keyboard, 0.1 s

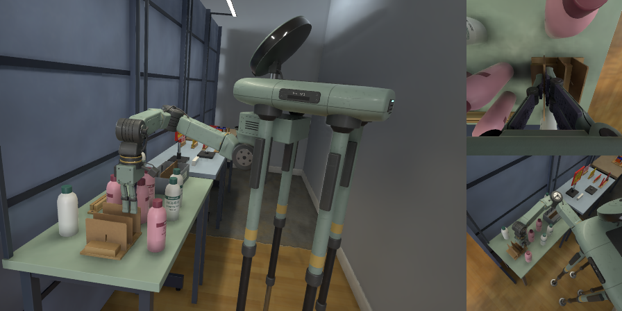R -285 406 802, 0 100 0, -10 0 -99, 2. Base. Camera 517, 2 25 97, 100 -9 0

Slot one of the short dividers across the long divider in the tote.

> r22 w1 x2
